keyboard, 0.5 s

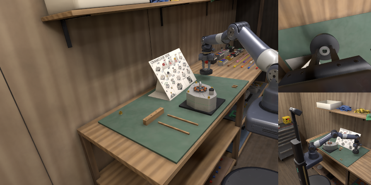R 488 479 1423, 0 100 0, 81 0 -59, 33. Base. Camera 581, -5 40 92, 99 13 0

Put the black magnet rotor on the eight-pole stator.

> a45 r56 s105 q1 x10
